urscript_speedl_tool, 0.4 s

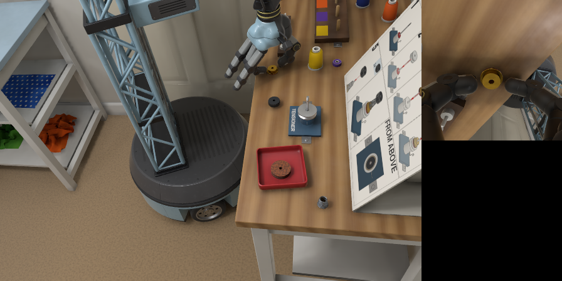R 52 755 876, 0 100 0, -93 0 -36, 36, tips 0 -31 158, 30 124 157, 0 28 160, -30 124 157. Camera 767, -13 76 63, 99 17 0

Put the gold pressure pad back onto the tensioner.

speedl(in_tool([0.000, -0.001, 0.018, 0.00, 0.00, 0.00]), a=5)
rq_move(198)
set_thumb([0.000, -0.002, 0.001])
set_index([0.000, 0.007, -0.005])
set_middle([0.000, 0.002, 0.003])
set_ring([0.000, 0.007, -0.005])
